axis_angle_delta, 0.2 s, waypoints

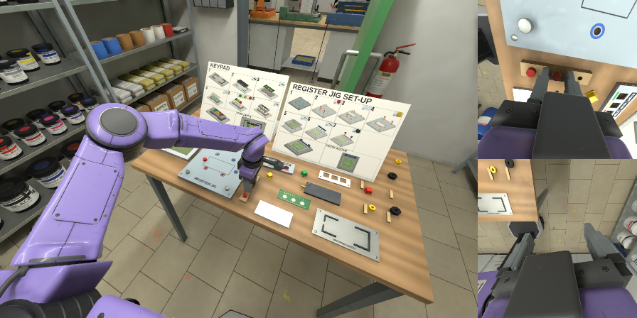R 432 -551 1198, 0 0 -100, 0 -100 0, 94. L 551 99 906, 0 0 -100, 98 -19 0, 31. Base. Head 16 45. Camera 128 22 1470, 68 19 -71, 27 -96 0

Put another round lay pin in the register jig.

right position: 0.0 0.0 0.0
left position: 0.0 0.0 0.0; rotation: -0.59 -0.72 -0.37 0.1; gripper: 0.0
head: -0.1 0.1
